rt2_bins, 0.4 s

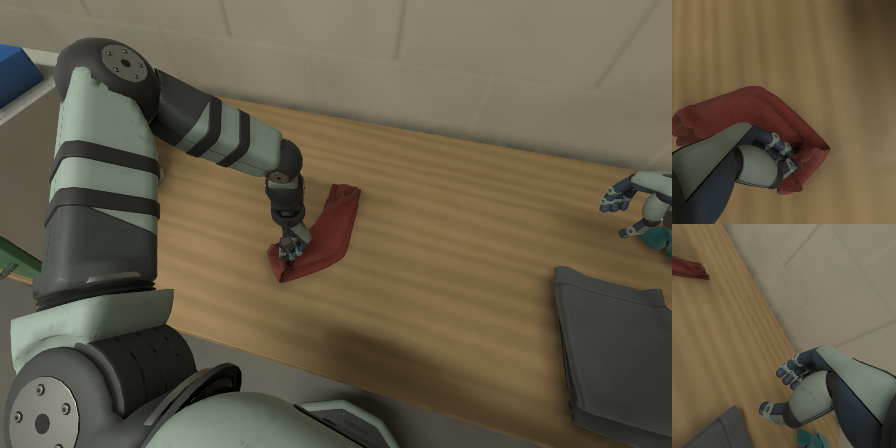R 575 -236 253, -1 0 -100, 90 43 -1, 36, tips 13 15 104, 18 63 106, 3 63 105, -11 64 102. L 384 292 37, -49 41 -77, -60 48 64, 0, tips 15 -38 102, 19 -49 105, 4 -43 103, -10 -42 102. Base. Head 26 54. Camera 120 32 652, 52 25 -82, 43 -90 0

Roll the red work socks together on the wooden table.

0 128 128 128 128 128 128 142 128 128 128 128 128 128 128 128 128 128 128 128 134 123 125 135 136 128 255 128 128 128 128 128 128 128 128 128 128 128 128 128 128 128 128 128
